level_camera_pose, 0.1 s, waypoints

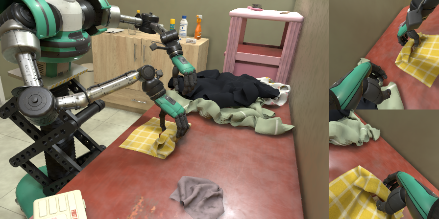R 51 451 812, -2 100 1, 96 3 -28, 41, tips 15 19 124, 21 75 125, 4 75 125, -13 74 121, -27 77 109. L 87 379 1029, -1 100 0, -68 -1 74, 30, tips 15 -25 124, 21 -69 125, 4 -69 125, -13 -70 122, -27 -72 109. Base. Camera 1234, 2 42 91, 100 -5 0
R513613453498600501596503472041t500500500i500500500m500500500r500500500l500500500 L522595507499600500432499574030t500500500i500500500m500500500r500500500l500500500 B500500500

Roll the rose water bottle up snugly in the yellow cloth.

R513613453498600501596503472021t500506499i500495500m500496500r500492500l500493500 L522595507499600500432499574029i500501500
